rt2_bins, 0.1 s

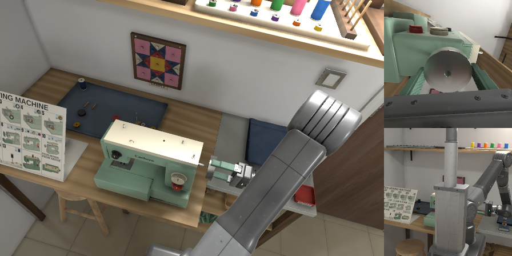R 420 -7 205, 3 100 0, -17 0 98, 83. Base. Camera -3 54 892, 64 5 -77, 22 -97 12

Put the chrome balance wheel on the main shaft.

0 128 129 128 128 128 128 87 128 128 128
